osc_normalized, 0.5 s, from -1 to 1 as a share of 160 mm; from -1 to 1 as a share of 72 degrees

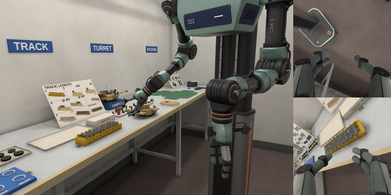R 271 -410 142, 60 -46 -66, -77 -9 -63, 50, tips 0 -34 145, 12 34 147, -12 33 146. L 332 235 103, -4 0 -100, 65 76 -2, 62, tips 0 40 146, 12 -39 147, -12 -39 147. Base. Camera 861 568 441, -59 -78 -20, -80 61 -3

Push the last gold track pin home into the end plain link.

[-0.003, 0.008, 0.005, 0.000, 0.000, 0.000, 0.20, 0.000, 0.000, 0.000, 0.000, 0.000, 0.000, 0.000, 0.000, 0.000, 0.002, -0.002, 0.000, 0.000, 0.000, 0.000, 0.03, 0.000, 0.000, 0.000, 0.000, 0.000, 0.000, 0.000, 0.000, 0.000, 0.000, 0.000, 0.000]
